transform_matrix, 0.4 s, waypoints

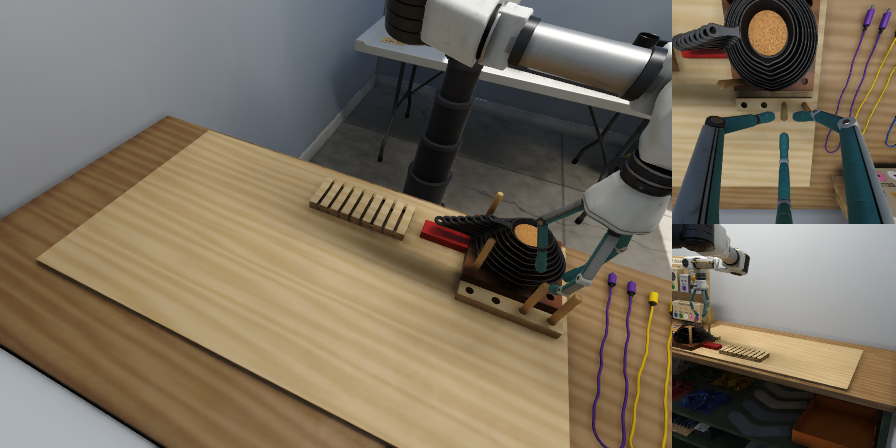R 684 -156 149, 0 0 -100, 91 41 0, 32, tips 0 -23 199, 19 11 199, -19 11 199. Base. Camera 916 -596 596, -66 18 -73, 20 98 6
matrix: -0.408 0.913 -0.001 0.684 0.913 0.408 -0.002 -0.156 -0.001 -0.002 -1.000 0.149; gripper: 0.032; thumb: 0.000 -0.023 0.199; index: 0.019 0.011 0.199; middle: -0.019 0.011 0.199
base: 0.000 0.000 0.000

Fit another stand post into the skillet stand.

matrix: -0.408 0.913 -0.001 0.683 0.913 0.408 -0.002 -0.156 -0.002 -0.002 -1.000 0.124; gripper: 0.025; thumb: 0.000 -0.018 0.199; index: 0.014 0.008 0.198; middle: -0.014 0.008 0.198
